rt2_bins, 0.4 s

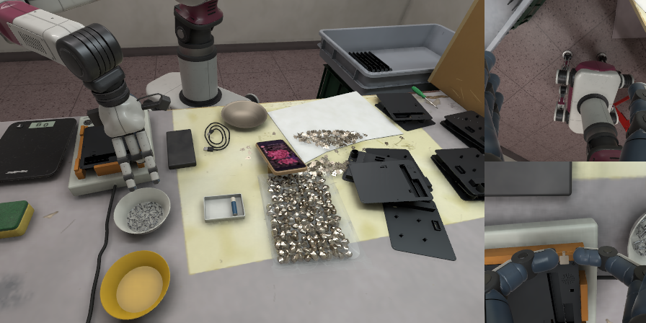R 366 -559 63, 8 10 -99, 79 -62 0, 13, tips 0 -15 128, 23 98 133, 0 15 130, -23 103 129. L 500 209 323, 0 0 -100, 0 -100 0, 126, tips 0 76 145, 23 -74 147, 0 -74 147, -23 -74 147. Camera 787 -799 489, -38 59 -72, 82 57 4

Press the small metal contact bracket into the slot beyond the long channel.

0 128 128 128 128 128 128 254 128 133 125 128 121 134 128 120 124 128 122 133 128 128 128 128 128 128 0 128 128 128 128 128 128 128 128 128 128 128 128
